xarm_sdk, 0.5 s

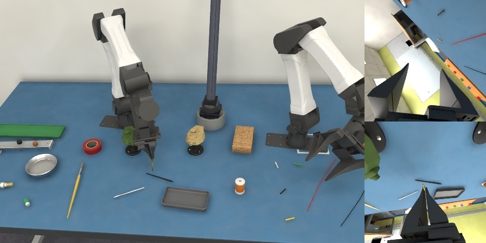R 272 -132 62, 34 20 -92, -34 94 8, 4. L 293 352 115, 81 -48 -32, 17 73 -66, 75. Camera 1135 231 897, -76 -23 -61, -24 97 -6
right.set_servo_cartesian([271.9, -131.8, 61.6, 175.2, 22.4, -161.9])
right.set_gripper_position(43)
left.set_servo_cartesian([292.8, 352.1, 114.9, -116.1, 42.9, -139.1])
left.set_gripper_position(850)

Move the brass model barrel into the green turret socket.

right.set_servo_cartesian([276.3, -164.5, 60.4, 192.2, 17.5, -149.5])
right.set_gripper_position(0)
left.set_servo_cartesian([292.8, 352.0, 114.9, -116.1, 42.9, -139.1])
